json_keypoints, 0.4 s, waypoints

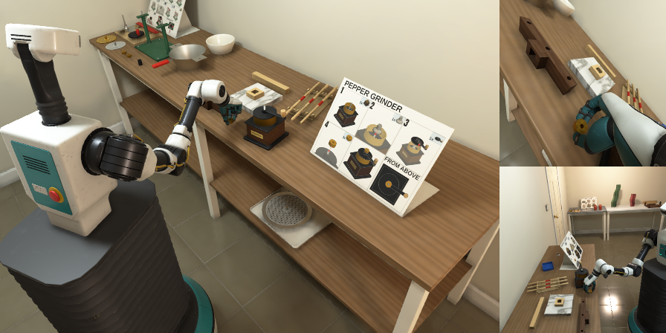R 677 -128 43, -1 0 -100, 100 -5 -1, 21, tips 15 28 124, 24 64 125, 6 65 125, -10 43 56, -22 41 51. Base. Camera -468 -807 909, 67 36 -65, 41 -91 -7
{"arm": {"points": [677.5, -128.7, 163.4, 656.3, -127.5, 43.5, 697.3, -129.4, 43.3], "thumb": [14.9, 28.3, 124.3], "index": [24.1, 63.9, 125.3], "middle": [6.0, 65.0, 125.4], "ring": [-10.1, 43.4, 55.7], "little": [-21.8, 41.5, 51.2]}, "base": [0.0, 0.0, 0.000]}

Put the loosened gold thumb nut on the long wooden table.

{"arm": {"points": [676.6, -128.9, 136.6, 663.2, -128.0, 16.6, 689.4, -129.2, 16.6], "thumb": [16.9, 45.7, 119.5], "index": [22.8, 56.3, 123.2], "middle": [6.4, 57.1, 122.2], "ring": [-10.2, 43.7, 55.5], "little": [-21.1, 40.6, 52.1]}, "base": [0.1, -0.1, 0.000]}
